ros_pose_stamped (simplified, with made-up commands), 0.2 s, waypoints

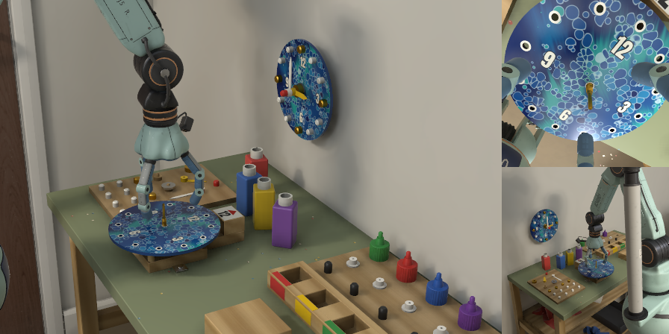R 359 -46 107, 0 0 -100, 11 -99 0, 98, tips 0 -61 147, 47 27 147, -48 28 147. Base. Camera -145 -1325 779, 43 81 -41, 88 -47 1
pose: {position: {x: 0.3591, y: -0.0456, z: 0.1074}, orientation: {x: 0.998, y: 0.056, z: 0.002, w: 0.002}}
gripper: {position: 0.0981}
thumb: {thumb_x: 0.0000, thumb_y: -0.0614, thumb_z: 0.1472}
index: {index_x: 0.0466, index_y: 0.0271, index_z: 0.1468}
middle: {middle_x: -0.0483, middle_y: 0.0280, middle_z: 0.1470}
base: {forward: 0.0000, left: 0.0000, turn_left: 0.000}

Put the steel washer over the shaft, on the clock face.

pose: {position: {x: 0.3675, y: -0.0272, z: 0.1124}, orientation: {x: 0.999, y: 0.050, z: 0.001, w: 0.001}}
gripper: {position: 0.0790}
thumb: {thumb_x: 0.0000, thumb_y: -0.0534, thumb_z: 0.1472}
index: {index_x: 0.0366, index_y: 0.0211, index_z: 0.1448}
middle: {middle_x: -0.0383, middle_y: 0.0220, middle_z: 0.1470}
base: {forward: -0.0005, left: -0.0003, turn_left: 0.000}
